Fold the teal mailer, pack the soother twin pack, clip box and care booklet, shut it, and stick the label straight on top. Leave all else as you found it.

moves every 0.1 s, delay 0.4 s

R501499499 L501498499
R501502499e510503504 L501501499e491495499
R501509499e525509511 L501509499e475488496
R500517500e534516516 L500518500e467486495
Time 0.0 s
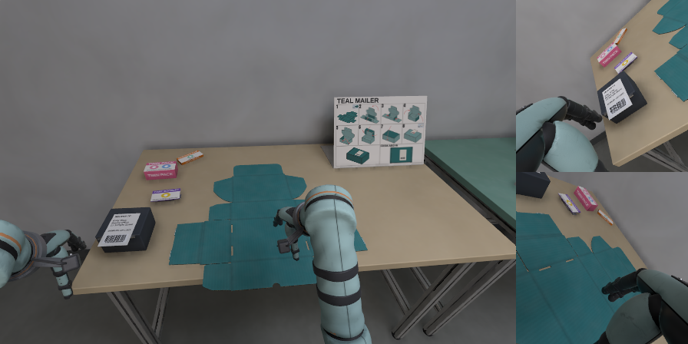C537 R519615342500600500465500594081t513490603i518589604m503590605e544628278 L417604316500600500535500406080t513510603i518411604m503410605e396607245 E480534

R500523500e537518517 L500523500e468488496
R500526500e530519512 L500525500e472489497
R501522500e519518510 L500521499e478492500
R501518499e510519509 L500517499e482494502
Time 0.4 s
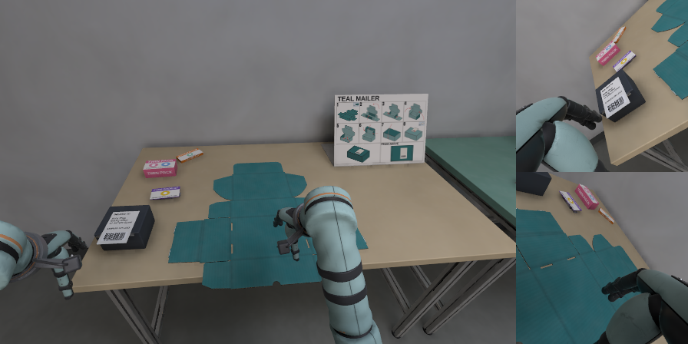C537 R519616341500600500466500594081t513490603i518589604m503590605e550627279 L418605315500600500535500406080t513510603i518411604m503410605e391601243 E480534

R501516498e502521507 L501515498e483492503
R501511498e493522508 L501511498e484488505
Re493513507 Le488483503
L500497499
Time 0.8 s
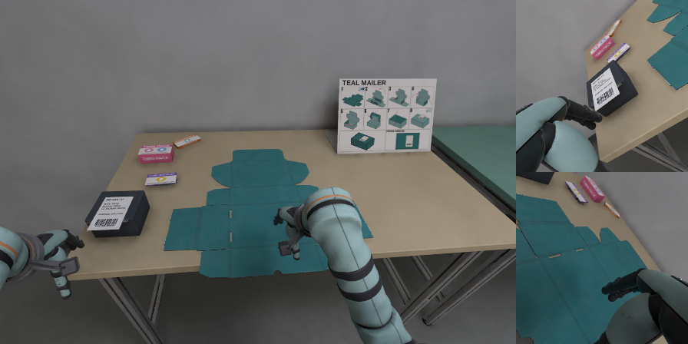C539 R521617337500600500466500594081t513490603i518589604m503590605e565624280 L419605311500600500535500406080t513510603i518411604m503410605e380587237 E480534

hold
hold
R501499499
hold
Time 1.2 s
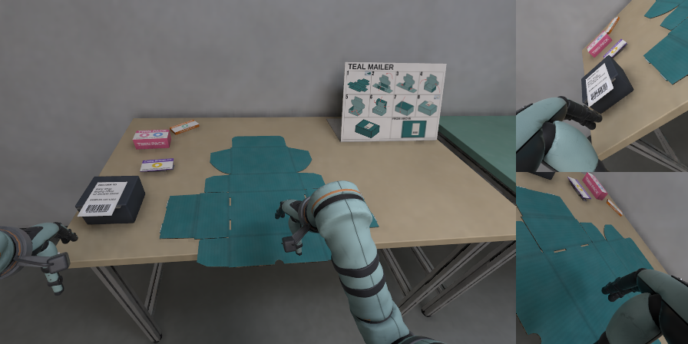C540 R522613333500600500466500594081t513490603i518589604m503590605e565625279 L421601307500600500535500406080t513510603i518411604m503410605e375574235 E480534

B503493493
B507481479
B512468464
B515457453
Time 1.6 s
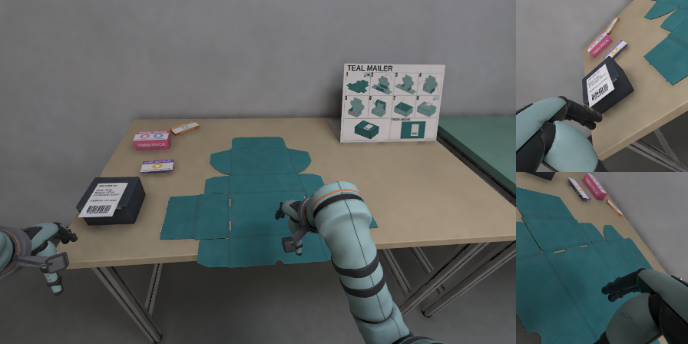C540 R522613334500600500466500594081t513490603i518589604m503590605e565625280 L420601307500600500534500406080t513510603i518411604m503410605e374573236 E480534

B517449445
B518446441
B518448443
B516454449
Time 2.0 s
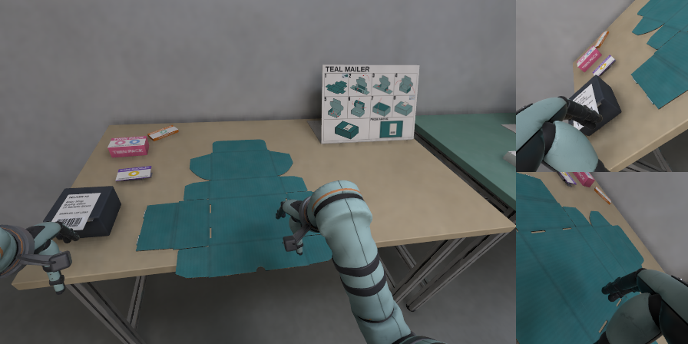C540 R523613335501600500466500594081t513490603i518589604m503590605e565625281 L422602308501600500534500406080t513510603i518411604m503410605e375573234 E480534

B513464460
B509476474
B504490489
hold
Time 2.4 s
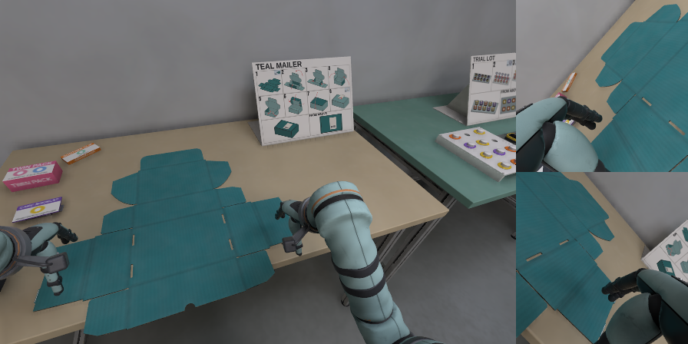C540 R522613333500600499466500594081t513490603i518589604m503590605e561625277 L420601307500600500534500406080t513510603i518411604m503410605e371573230 E480534

hold
hold
hold
L504499502
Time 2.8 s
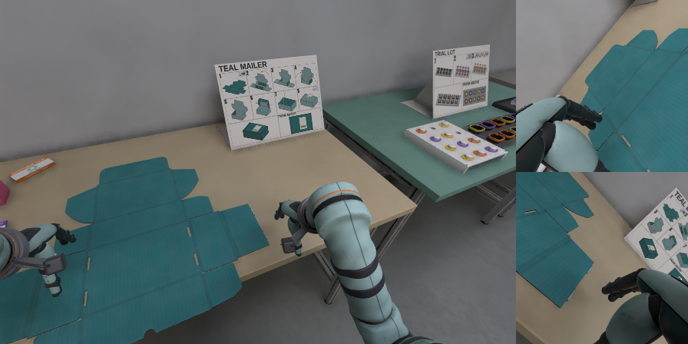C540 R521613333499600499465500594081t513490603i518589604m503590605e563625278 L420601306500600500535500406080t513510603i518411604m503410605e372573233 E480534

hold
hold
hold
hold
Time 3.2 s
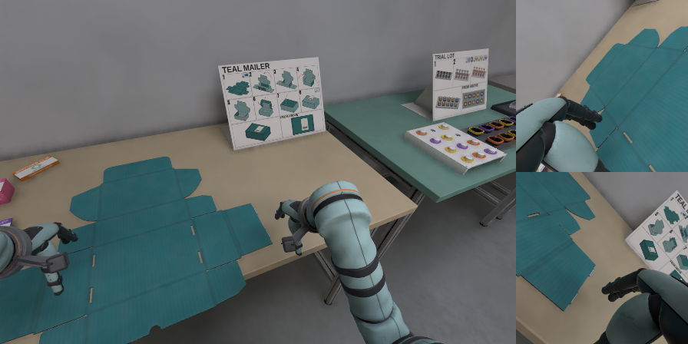C540 R522613334500600500466500594081t513490603i518589604m503590605e565625280 L421602307500600500534500406080t513510603i518411604m503410605e375573236 E480534

E502501
E518507
E545517
E568526
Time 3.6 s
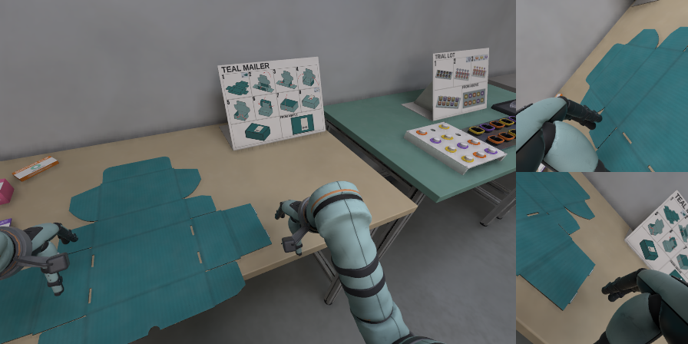C540 R522613334500600500466500594081t513490603i518589604m503590605e565625280 L421602307500600500534500406080t513510603i518411604m503410605e375573236 E480534

E575528
E558522
hold
hold
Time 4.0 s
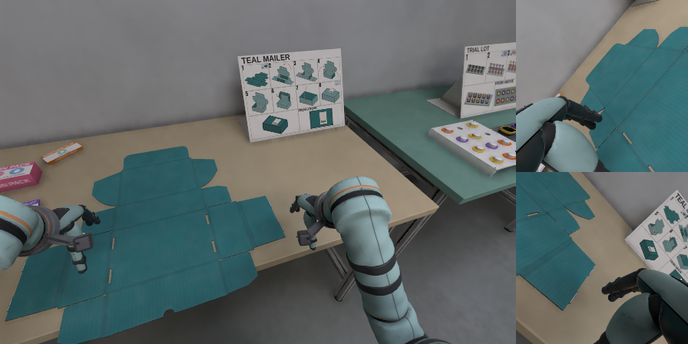C543 R533612331500600500476500597081t513490603i518589604m503590605e570624273 L429601316500600500524500403080t513510603i518411604m503410605e376572249 E486537

hold
hold
hold
hold
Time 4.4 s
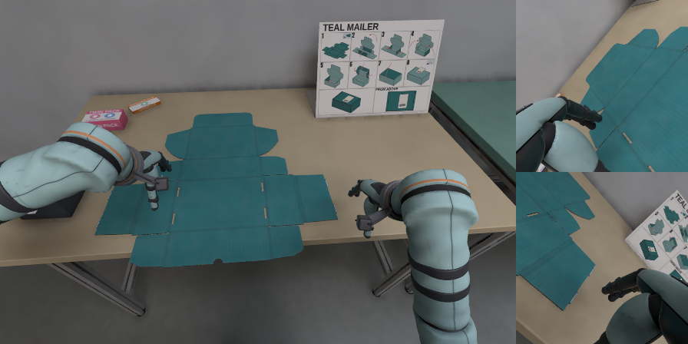C548 R555611322500600500499500600081t513490603i518589604m503590605e578622256 L451599331500600500501500400080t513510603i518411604m503410605e384571279 E499542

L501499500500501500500
L503500503500508500500
L504502507500515500500
L505503509501518500500
L505503508501519500500
L506502508500518500500
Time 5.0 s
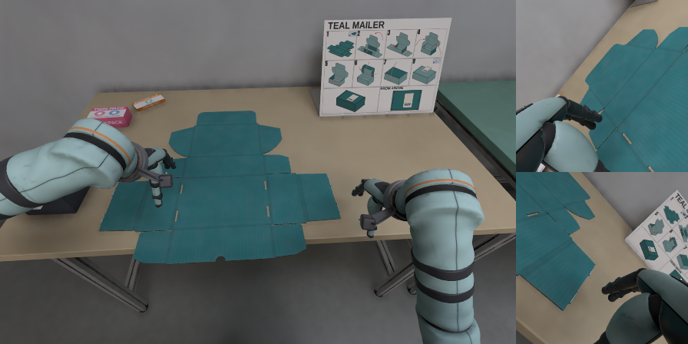C548 R556611321500600500500500600081t513490603i518589604m503590605e578622256 L452599332500600500498500400080t513510603i518411604m503410605e384571280 E500542

L506503509500518500500
L506503509500519499500
L505503508500518499500
L505503508501518500500
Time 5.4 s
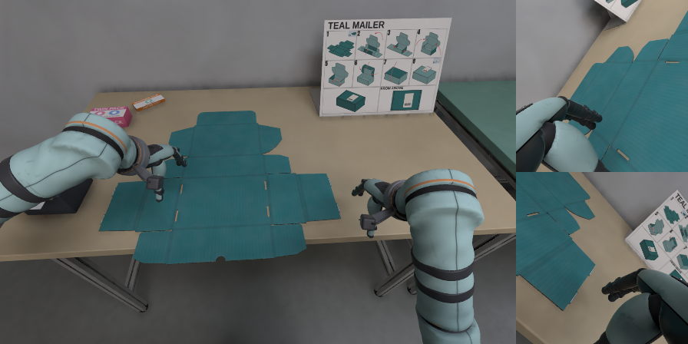C548 R556611321500600500500500600081t513490603i518589604m503590605e578622256 L454601336500600500471500404080t513510603i518411604m503410605e384574278 E500542

L505503509501519500500
L506502509501519500500e509508506
L506502508500518500500e511508508
L505503508500518500500
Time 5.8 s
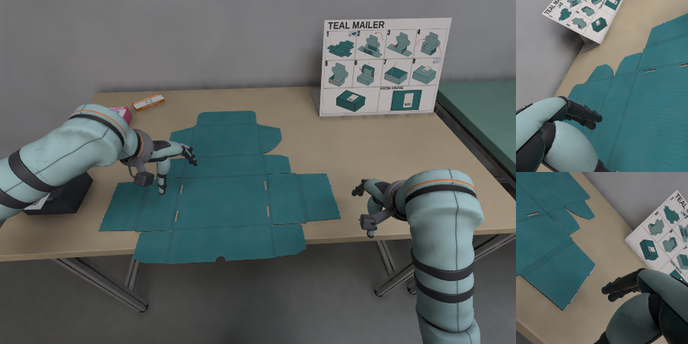C548 R556611321500600500500500600081t513490603i518589604m503590605e578622256 L457603340500600499445500416080t513510603i518411604m503410605e385577279 E500542

L505503509501518500500
L506503509501518500500
L506503508500518500500
L505503508500518500500
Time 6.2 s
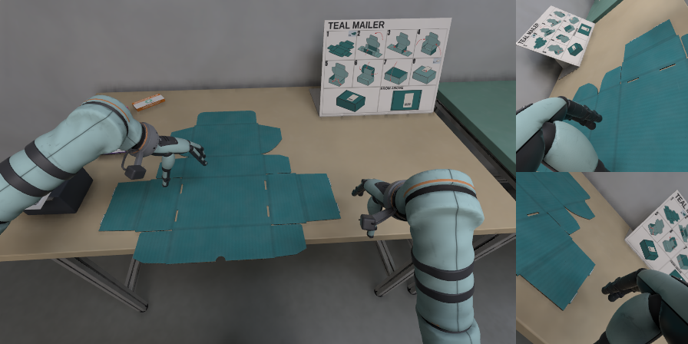C548 R556611321500600500500500600081t513490603i518589604m503590605e578622256 L459605344500600499424500435080t513510603i518411604m503410605e389579281 E500542

L505502509501519500500
L506503509501519500500
L506502508500517500500
L503500504500510501500
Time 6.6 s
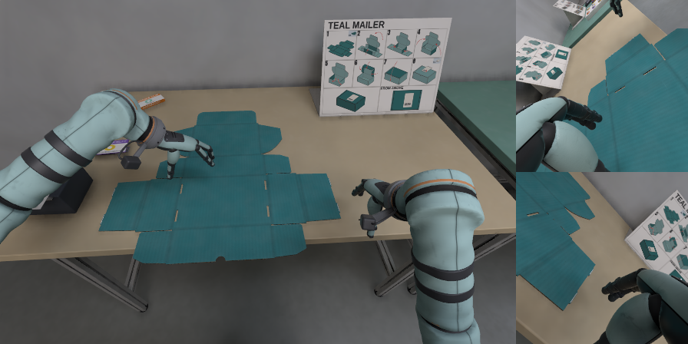C548 R556611321500600500500500600081t513490603i518589604m503590605e578622256 L461607349501600499409500459080t513510603i518411604m503410605e394580286 E500542

L501499500
hold
hold
hold
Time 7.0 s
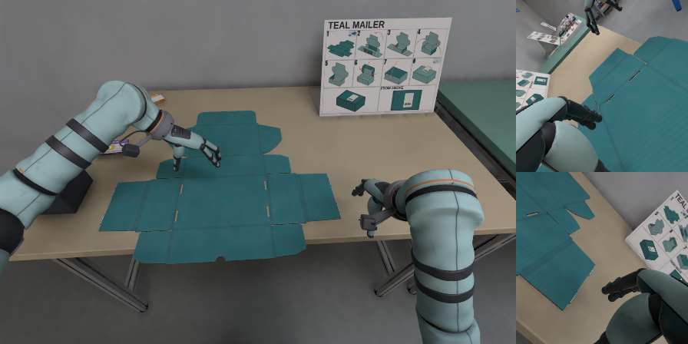C548 R556611321500600500500500600081t513490603i518589604m503590605e578622255 L464609353501600499401501485080t513510603i518411604m503410605e401580292 E500542

hold
L500498499
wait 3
L503515499
L506532500
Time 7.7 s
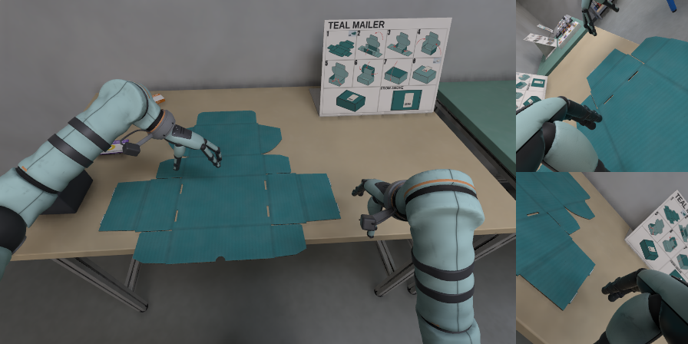C548 R556611321500600500500500600081t513490603i518589604m503590605e578622256 L463609353500600500401500485080t513510603i518411604m503410605e402580292 E500542

L507538501
L507535501
L505525500
L502515499
L500511498
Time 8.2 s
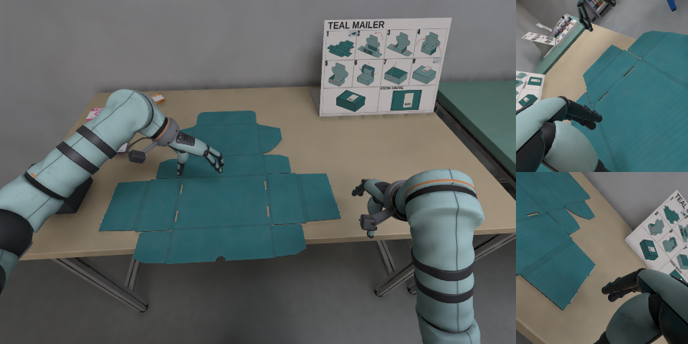C548 R556611321500600500500500600081t513490603i518589604m503590605e578622256 L465616353500600500401500485080t513510603i518411604m503410605e404584292 E500542

L501508499
L509508500
L518507501
L523507501
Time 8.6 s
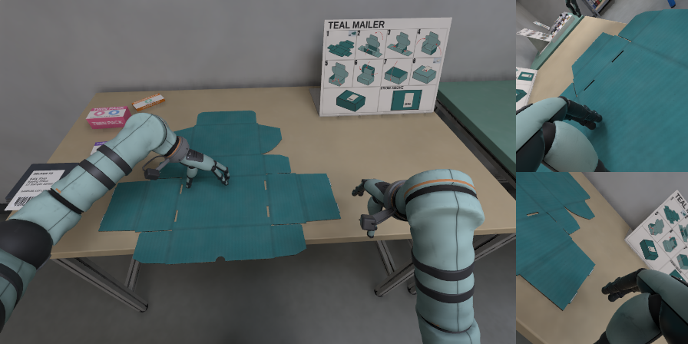C548 R556611321500600500500500600081t513490603i518589604m503590605e578622255 L466628354500600499401500485080t513510603i518411604m503410605e407589290 E500542

L525507501m500494501
L525507501m500491501
L524507500t500498501
L523507500m500489501
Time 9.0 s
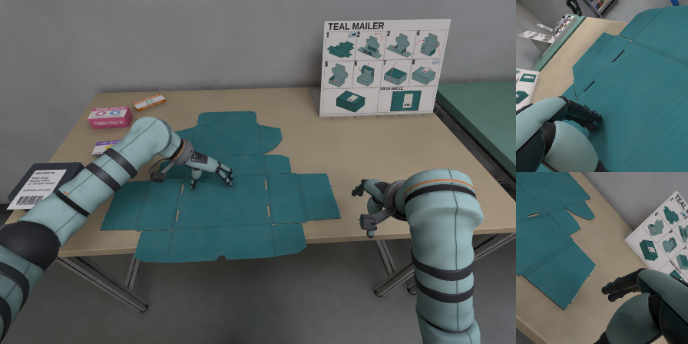C548 R556611322500600500500500600081t513490603i518589604m503590605e579622257 L470629355502600501401502485080t513512603i518411604m503416604e410591292 E500542

L522507500m501488501
L515507500m501487501
Lm501487500
hold
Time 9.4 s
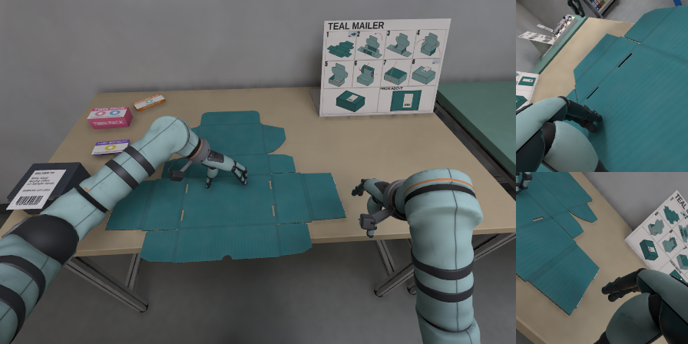C548 R556611322500600500500500600081t513490603i518589604m503590605e578622257 L480629356502600501401502485080t513511603i518411604m503416604e416591295 E500542

Lm500490499
L501507498t501502499
L500503499
L499498499m500499501
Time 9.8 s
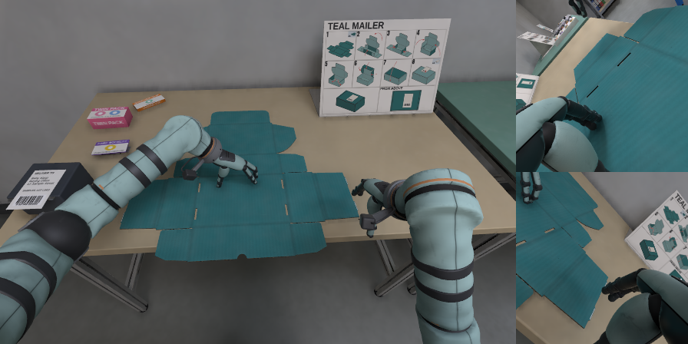C548 R556611322500600500500500600081t513490603i518589604m503590605e578622257 L486629356502600501401503485080t513509604i518411604m504411606e420591296 E500542

L500492499t501502500m499501501
L498487498m499504501
L485489497m500506500
L474495496t499499500m500507500
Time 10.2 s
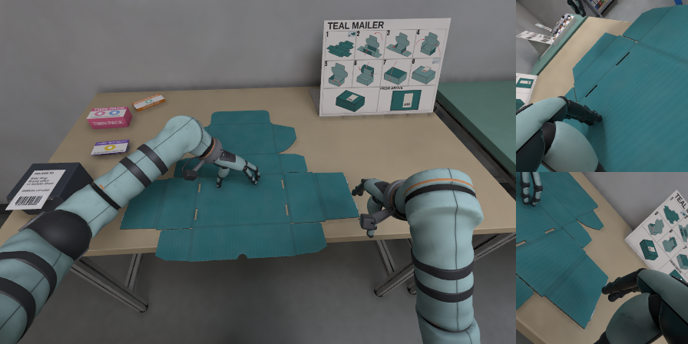C548 R556611322500600500500500600081t513490603i518589604m503590605e578622256 L486629356501600501401501485080t512510603i518411604m504402605e420590296 E500542

L481503497
L493509498
L499511499
L501510500
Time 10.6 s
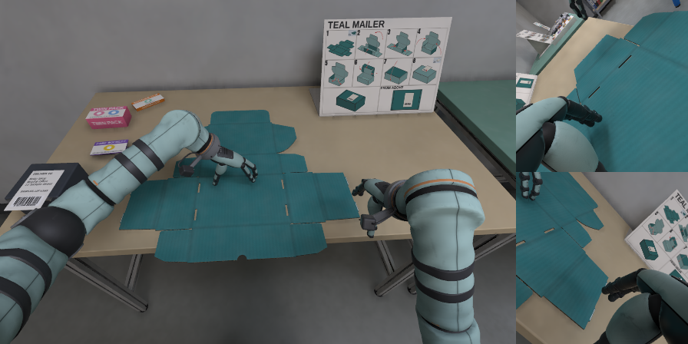C548 R556611321500600500500500600081t513490603i518589604m503590605e578622255 L483626355500600500401500485080t513512603i518411604m503406606e417589295 E500542

L501509499
hold
hold
Lt501500500m500499501
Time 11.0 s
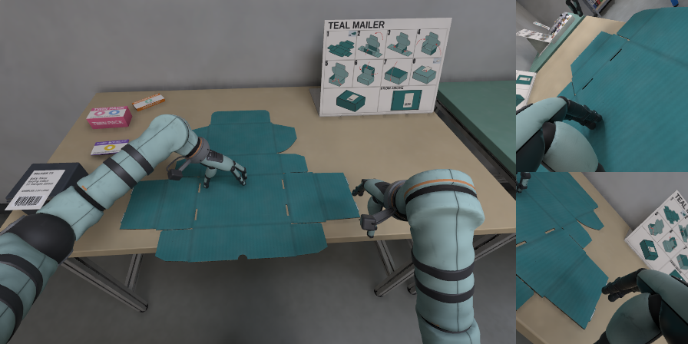C548 R556611321500600500500500600081t513490603i518589604m503590605e578622256 L478629355500600500401500485080t513510603i518411604m504410605e415590293 E500542

L506507500
L513507500
L517507500
L516507499m499493501
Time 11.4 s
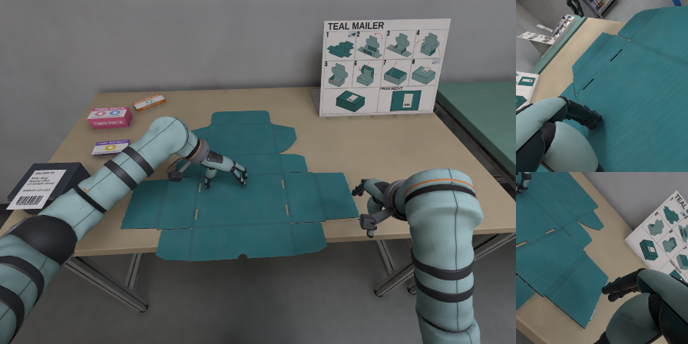C548 R556611322500600500500500600081t513490603i518589604m503590605e578622257 L479629355502600501401502485080t512510603i518411604m504411604e415591294 E500542

L511507499m500492502
Lt500499500
L502508499m500489501
Lm500487500
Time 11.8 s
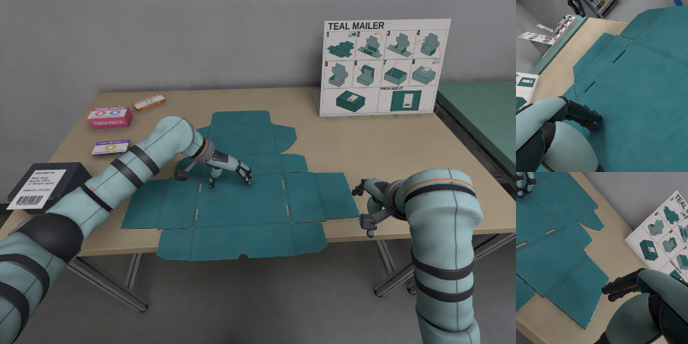C548 R556611322500600500500500600081t513490603i518589604m503590605e578622257 L483629356502600501401503485080t513511603i518411604m503415604e418591295 E500542

Lm500486499
Lm500486499
Lt500500501m500489499
Lm500494499
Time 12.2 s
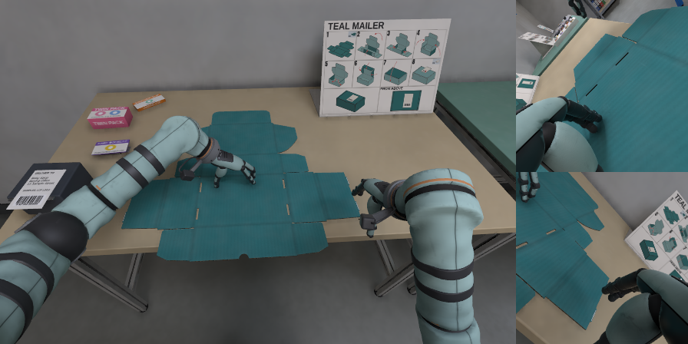C548 R556611322500600500500500600081t513490603i518589604m503590605e578622257 L485629356503600501401503485080t513510603i518411604m503416606e419591296 E500542

Lm500498500
Lm500500501
Re520493502 Lm500502501
Re539486504 L501507499499501502500m500503501
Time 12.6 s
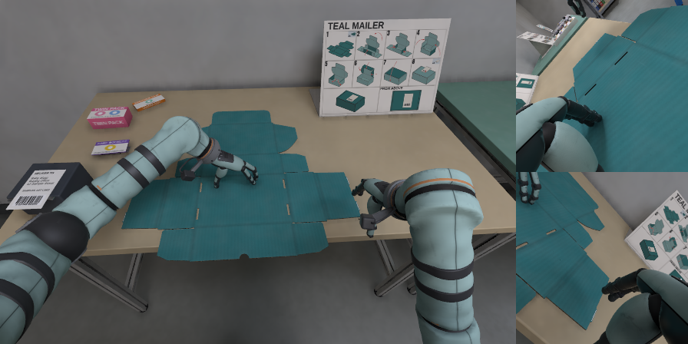C548 R556611322500600500500500600081t513490603i518589604m503590605e578622257 L485629356502600501401502485080t513511603i518411604m503404605e419591296 E500542

R501499500e544480505 Lm500505501
Re543477505 Lt499499500m500505501
Re540474506 Lm501506502
Re535474506 Lm501507502
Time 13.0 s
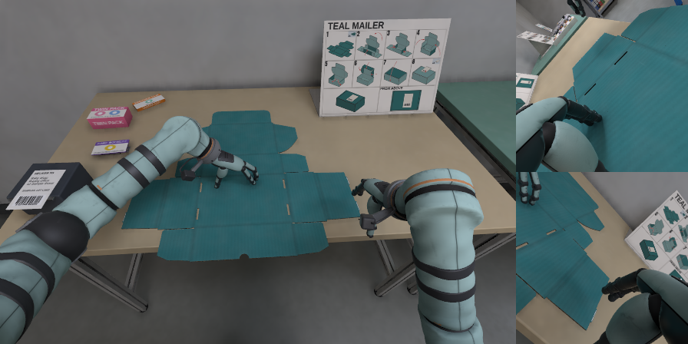C548 R556611322500600500500500600081t513490603i518589604m503590605e582621257 L485629356502600501401502485080t513511603i518411604m503403604e420591296 E500542

Lt499497501m501508502
Re507494501 Lt499496501m501509502
Lt499495501m501510503
Lt499494502m501511503
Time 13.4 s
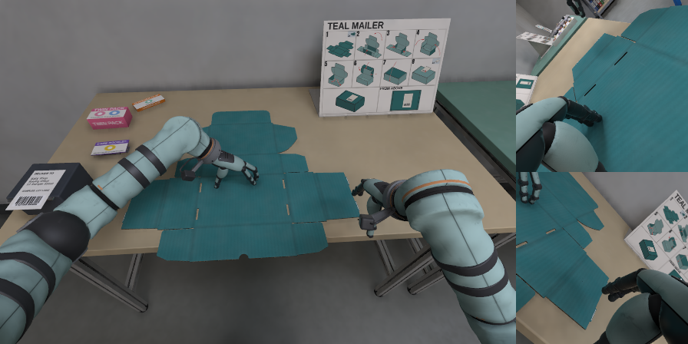C548 R556611322500600500500500600081t513490603i518589604m503590605e600611259 L485630356502600501401502486080t513512603i518411604m503405604e419591296 E500542

L498506498t499493502m501512503
Lt499492502m501513503
R493499502501499500500 Lt500492502m501514503
R473498509506496501500 Lt500492502m501515503
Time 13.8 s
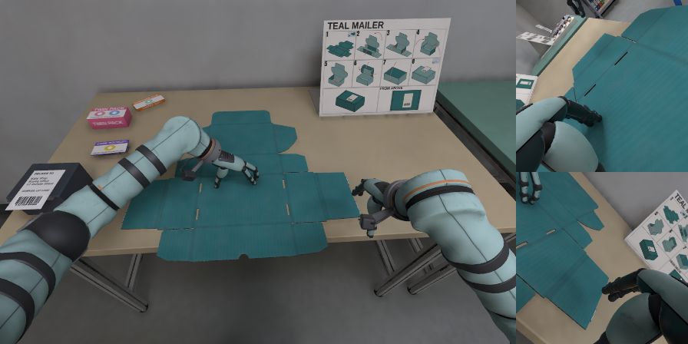C548 R556611322500600500500500600081t513490603i518589604m503590605e605607260 L485630356502600501401502486080t513512602i518411604m503405604e419591296 E500542

R455498514510493501500 Lt500491502m502516503
R447497513511491501500 Lm502517503
R445497508512491502500 Lt500491502m502518503
R445497500512491502500 Lt500490502m502519503
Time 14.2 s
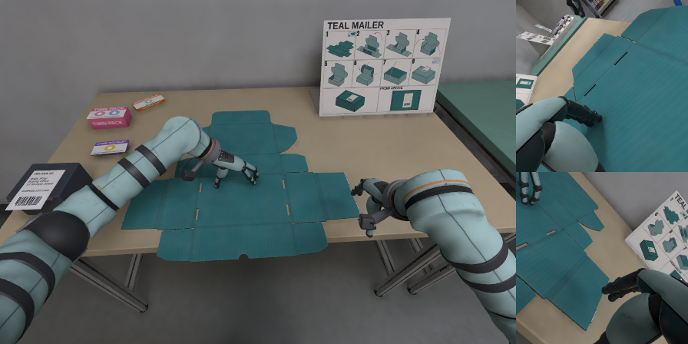C548 R555611322500600500499500600081t513490603i518589604m503590605e604607261 L485629355502600501401502486080t513511603i518411604m503405604e419591296 E500542

R446497492512491502500 Lm502520503
R446498485512491502500 Lt500491502m502520503
R454498483510492502500 Lt500493501m501520502
R474498489506495502500 Lt500495501m501520502
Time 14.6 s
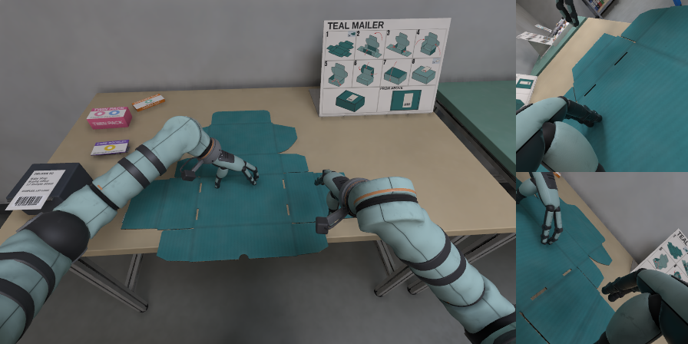C548 R534610328497599516488484598081t513490603i518589604m503590605e592611268 L485629355502600501401502486080t513510603i518411604m503406604e419591295 E500542

Lt500497500m501520502
Lt500498500
hold
Lt501498500
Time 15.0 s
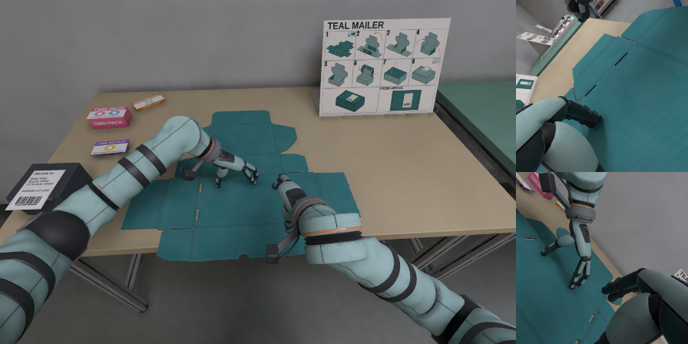C548 R511609323492595532476468592081t513490603i518589604m503590605e581615271 L485629356502600501401502486080t513508603i518411604m504408605e419591296 E500542

L497508499
R499498500
Lm500516502
hold
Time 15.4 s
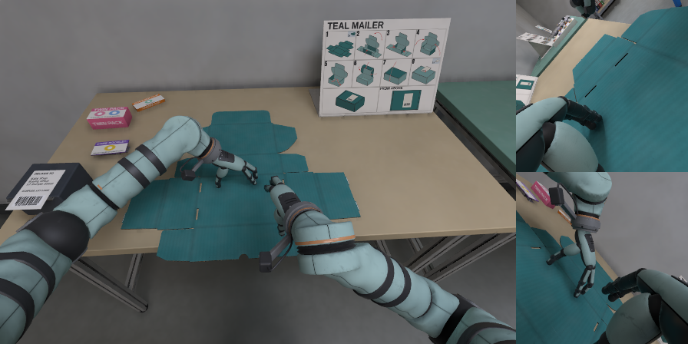C548 R509609322491594533475466591081t513490603i518589604m503590605e580615271 L485629356502600501401502486080t512508603i518411604m504411605e419591296 E500542

R499499500
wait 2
Lm500515502
Lm500515503
Lt501498500
Ri499500500m500496500
Ri498500500m500476497 Lm500514502
Ri496500500m501455480
Ri496500500m501455466
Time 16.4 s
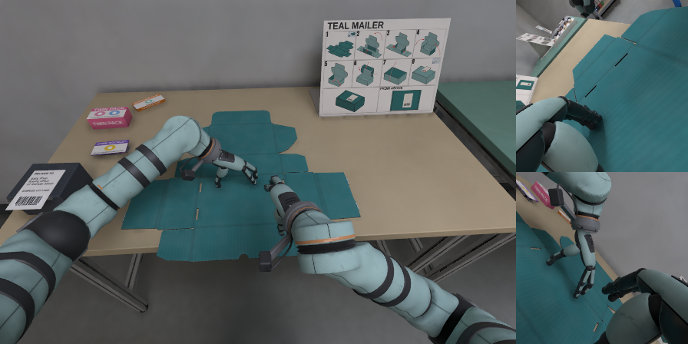C548 R509609322491594533475466591081t513490603i518589604m503590605e580615271 L486629356502600501401503486080t513508603i518411604m504411605e419591296 E500542

Rm501472462
Rm500490479
Lm499513502
Rm501499496 Lt501499501
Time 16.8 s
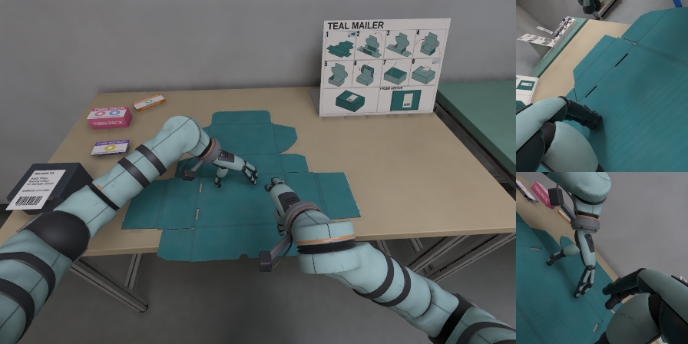C548 R509609322491594533475466591075t513490603i516589604m504565601e580615271 L486629356503600501401503486080t513507603i518411604m504411606e419591296 E500542

Rm501500496
Lm499513501
Lt502499500m500512501
hold
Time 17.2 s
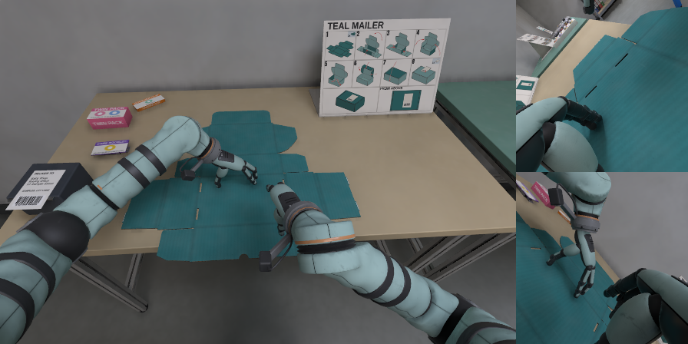C548 R509609322491594533475466591060t513490603i513588604m504537566e580615271 L486629356503600501401503486080t513507603i518411604m504411606e419591296 E500542

R499502498t500504501i500495501 L497507499
R497508493t500508500i500490497e504501497 L498503499m499511502
R495514489t500511496i500488492e504502494 L499498499
R495515487t500513490i500491489 L499492499t500501501
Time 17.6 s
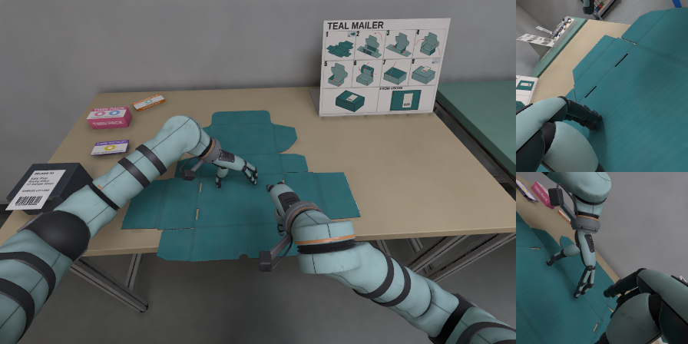C548 R509609322491594533475466591060t513489603i513588604m505537563e580615271 L486629356503600501401503486080t513508603i518411604m503412605e419591296 E500542

R496515486t500512488i500494489 L494489498t499503500m500506501
R496516486t500507499i500496500m500500499 L483491497m500494499e491499497
R495516486t500499499i500500499m500499500 L479497497t499502500m501490499
R495516487t500501496i500499497 L487502498m501490498
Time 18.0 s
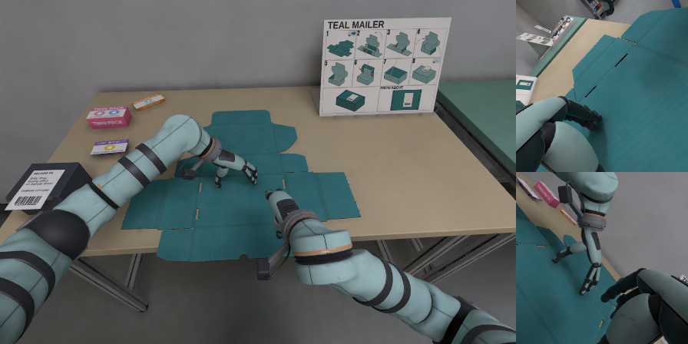C548 R508613319491594533475466591046t513497604i513576603m505537563e581616269 L486628355502600500401502486080t514507603i518411604m503415606e419590296 E500542

R496516487t500508497i501492497m500500499 L496507499
R497516487t501518496i502483496m500500497 L501512500
R497513489t499499499i499501499m500501500e503500495 L501513499m500499500
R499507494t500494498m500500501e502499500
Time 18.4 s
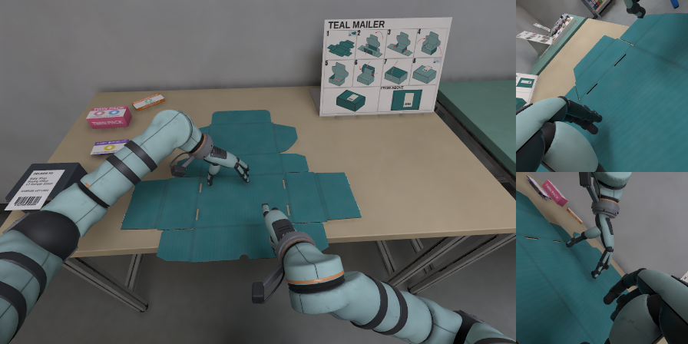C548 R506620314491594533475465591033t513508597i513570596m505537562e583618263 L480626354500600500401500486080t513510603i518411604m503416606e415590294 E500542

L500508499
hold
R500499501
Lm500500502
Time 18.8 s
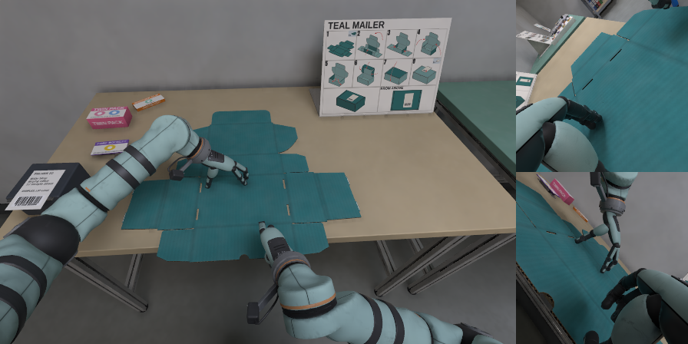C548 R505627309491594533475465591017t513518592i514560592m505536561e584619260 L479629355501600500401502486080t513510603i518411604m504411604e416591294 E500542

hold
R501499500 Lm499499502
hold
hold
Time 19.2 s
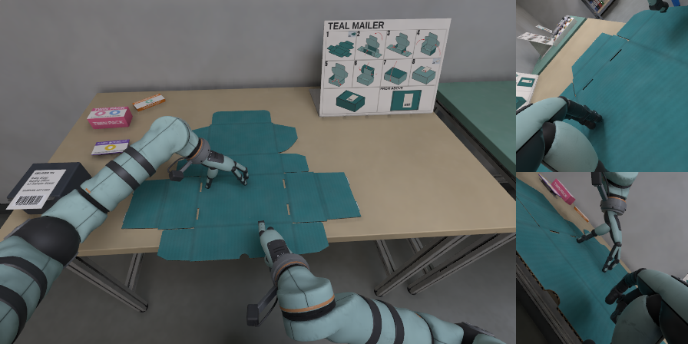C548 R505628309491594533475466591031t513509591i513569592m505536562e584619261 L479629355502600501401502486080t513511603i518411604m504411604e416592294 E500542

R501509503
R501517506
R501512510
R501502512 Lm499498502
R501490508e498496508
R501480504e495498507 L500508499
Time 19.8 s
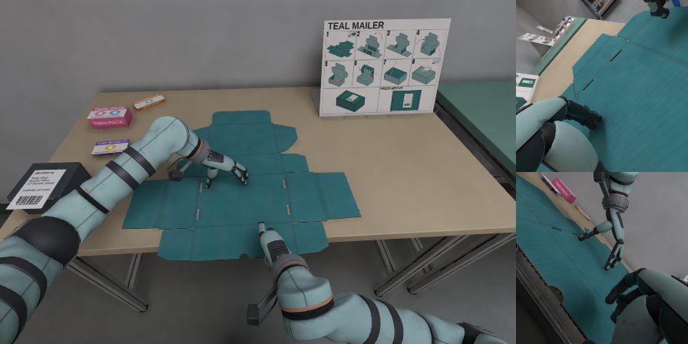C548 R505631310491594533475466591031t513509591i513569592m505536562e585619261 L479629356503600501401503486080t513511603i518411604m504411605e416592294 E500542

R500474505e492499507
R500472508t499501499e489499509 Lm499498501
R501472514e489498513
R500473519t499502499e488496516
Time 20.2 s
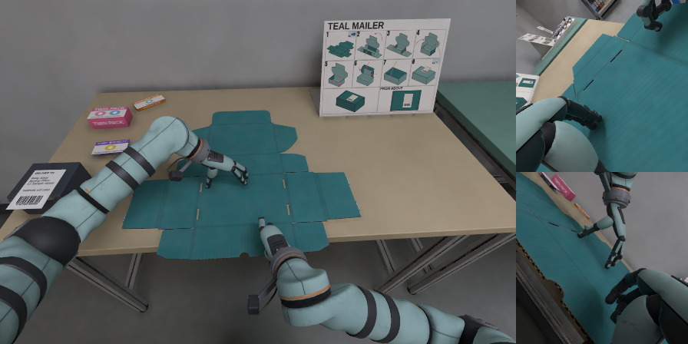C548 R505630314491594533475466591032t513508591i513569592m505536562e586618263 L479629356503600501401503486080t513511603i518411604m504411606e416592294 E500542

R500476525e490493519 Lm500497500
R500481527t499502499e492490519
R500489518t499503499e496493513
Lt501500500
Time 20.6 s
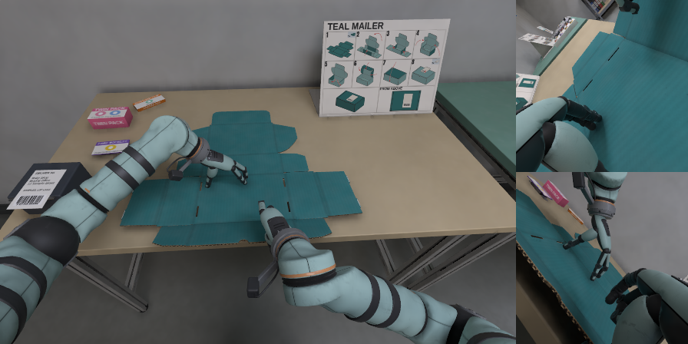C548 R505619318491594533475466591032t513508591i513569592m505536562e582617267 L479629356503600501401503486080t512511603i518411604m502411606e416591294 E500542

R501498501
Rt499502499
R501498503
R500498513
